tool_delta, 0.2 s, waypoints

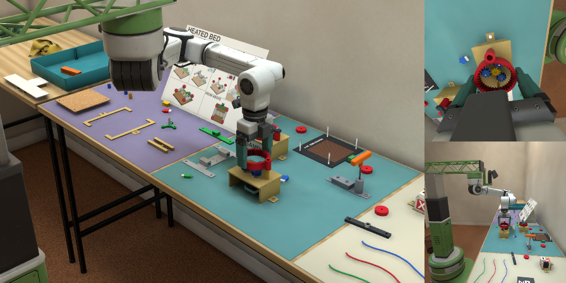R 96 825 1446, 0 100 0, -74 0 -67, 87. Base. Camera 934, -1 47 88, 100 3 0

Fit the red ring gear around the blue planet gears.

R501500502500500500490 B500500500
